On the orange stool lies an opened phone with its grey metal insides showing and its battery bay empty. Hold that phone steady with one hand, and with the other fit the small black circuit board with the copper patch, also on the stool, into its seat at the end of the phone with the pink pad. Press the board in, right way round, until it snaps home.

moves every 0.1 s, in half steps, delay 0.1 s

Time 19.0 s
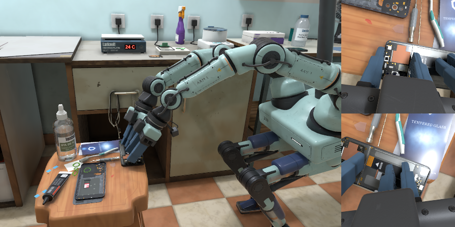C524 R464623447461585465431498572013e549554506 L471621427444582486476500597045e569537438

L497510501
L498508499
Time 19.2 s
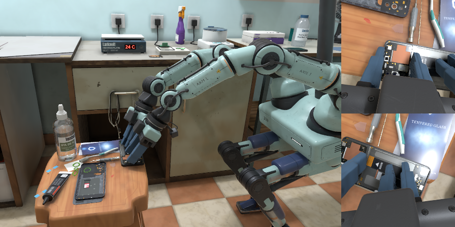C524 R464623447461585465431498572013e549554506 L470622427444582486475500597045e569538438

L500508500
hold
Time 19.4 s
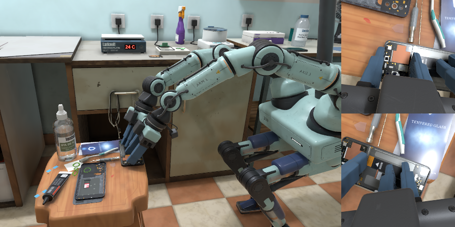C524 R464623447461585465431498572013e549554506 L470622427444582486475500597045e569539438

hold
hold
L500504500500500500510
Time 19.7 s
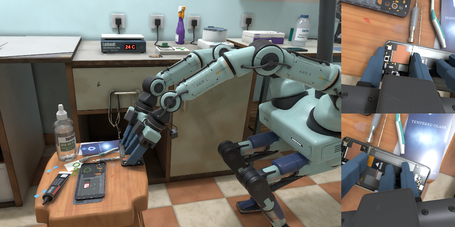C524 R464623447461585465431498572013e549554506 L470623427444582486475500597045e569539438

L500504500500500500505
hold
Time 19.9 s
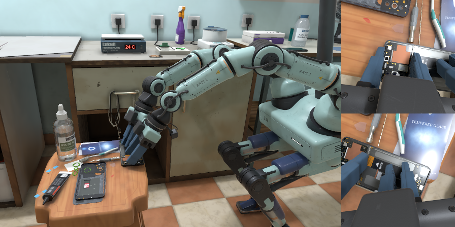C524 R464623447461585465431498572013e549554506 L470623427444582486476500597052e569539438

hold
L498496499
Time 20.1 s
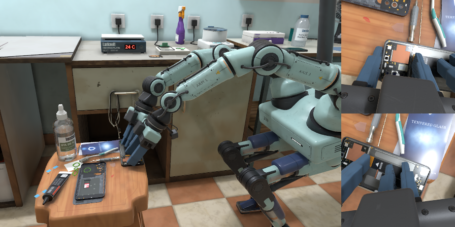C524 R464623447461585465431498572013e549554506 L470623427444582486475500597051e569539438

L498490499
L498488499
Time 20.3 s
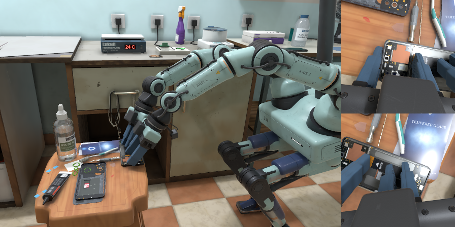C524 R464623447461585465431498572013e549554506 L470623427444582486475500597051e569539438

L498488499
hold
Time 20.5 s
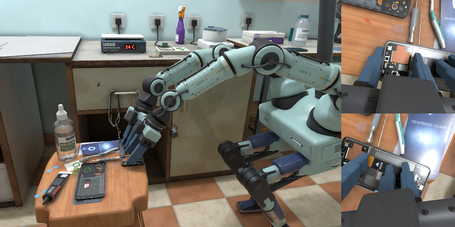C524 R464623447461585465431498572013e549554506 L470622427444582486475500597050e569538438

hold
hold
L500500500501500498464
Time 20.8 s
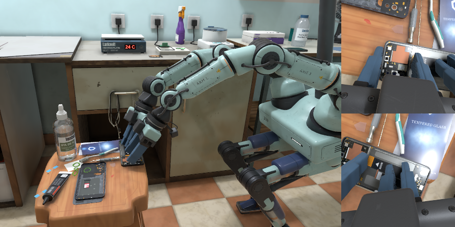C524 R464623447461585465431498572013e549554506 L470621427444582486475500597050e569538438

hold
hold
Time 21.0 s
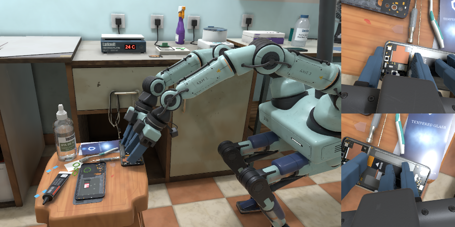C524 R464623447461585465431498572013e549554506 L470621427444582486475500597035e569538438

hold
hold
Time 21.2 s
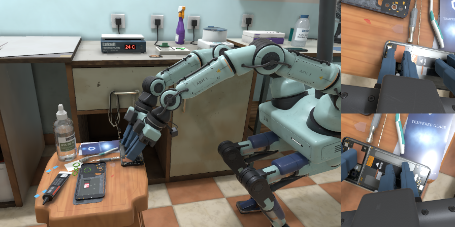C524 R464623447461585465431498572013e549554506 L470621427445582486475499597014e569538438

L498506499
L497510498500502500500
L497514501
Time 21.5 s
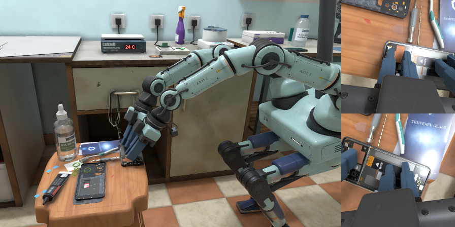C524 R464623447461585465431498572013e549554506 L470622427445582486475500597014e569538438

L497514501
hold
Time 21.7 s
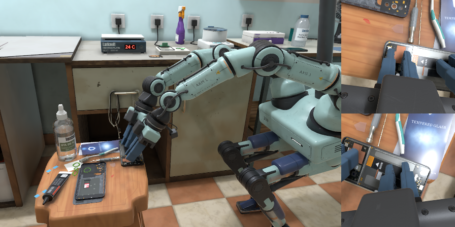C524 R464623447461585465431498572013e549554506 L470622427445582487476500597014e569539438

hold
L500504500
L500496500
L500486500
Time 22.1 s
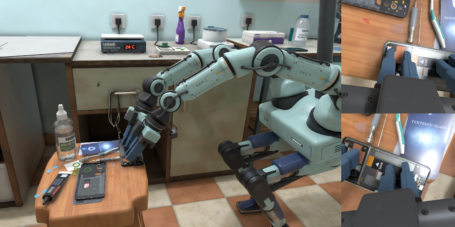C524 R464623447461585465431498572013e549554506 L470623427444582487476500597014e569539438

L500476500
L500478500
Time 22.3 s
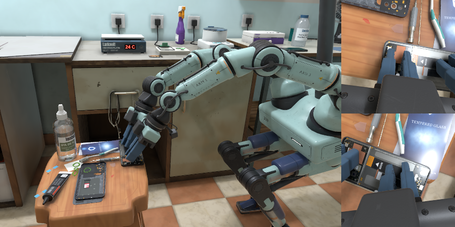C524 R464623447461585465431498572013e549554506 L470622427445582487476500597014e569539438

L500486500
hold
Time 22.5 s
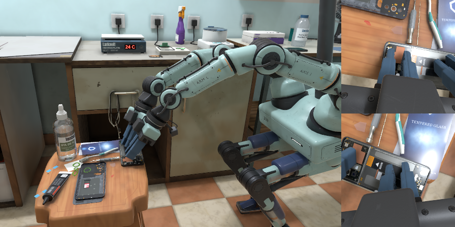C524 R464623447461585465431498572013e549554506 L470620427444582487476499597014e569537437

hold
hold
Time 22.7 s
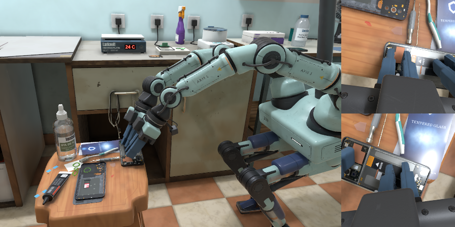C524 R464623447461585465431498572013e549554506 L470619427444582487476499597014e569537437

R509482505501500498527 L507472500501500498526
R518454513 L518444497
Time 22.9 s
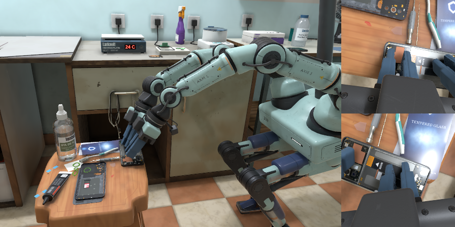C524 R464623447461585465431498572013e549554506 L470619427444582487476499597014e569537437

R530420524 L535414490
R538400538 L551402483
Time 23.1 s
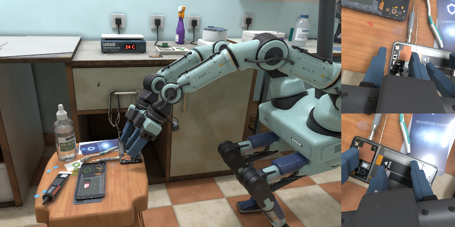C524 R465622448462586465431498572040e549550507 L471616427445582487476499597040e571534437

R543408550 L561410478
R542424552500500500500 L561424475
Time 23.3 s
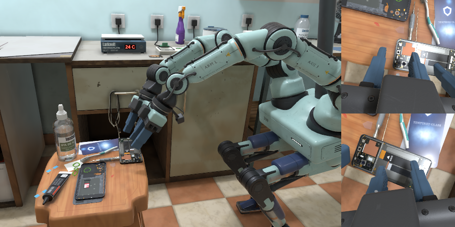C524 R469612451461586465431498572040e550541511 L476606425445582487476499597040e574527436

R531452539 L545452482
hold
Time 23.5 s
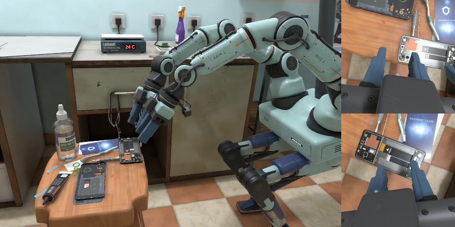C524 R472605456461585465431498572040e552531515 L481600423445582487476499597040e579519434

hold
R501498503
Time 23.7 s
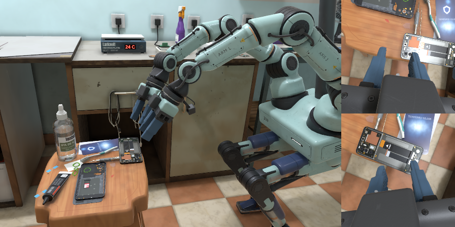C524 R474604457461585465431498572040e554527518 L483598422445582487476499597040e582516433

hold
hold
hold
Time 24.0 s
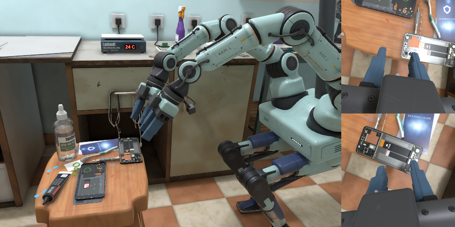C524 R474604457461585465431498572040e554527518 L483598422445583487476499597040e582516433

hold
L500498500
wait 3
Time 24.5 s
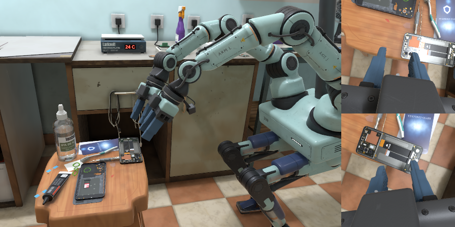C524 R474604457461586465431498572040e554527518 L483598422445583487476499597040e582516433

hold
hold
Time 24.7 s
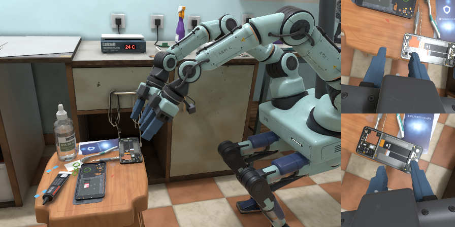C524 R474604457461586465431498572040e554527518 L483598422445583487476499597040e582516433

hold
hold
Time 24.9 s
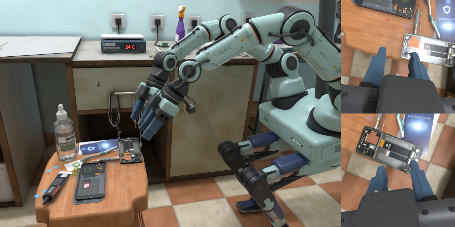C524 R474604457461586465431498572040e554527518 L483598422445583487476499597040e582516433

hold
hold
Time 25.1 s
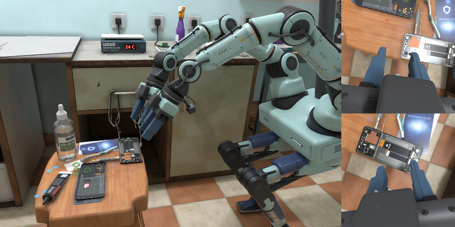C524 R474604457461586465431498572040e554527518 L483598422445583487476499597040e582516433

hold
hold
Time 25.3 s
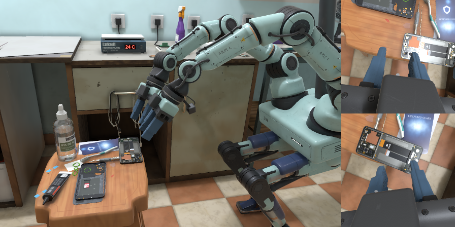C524 R474604457461586465431498572040e554527518 L483598422445583487476499597040e582516433

done
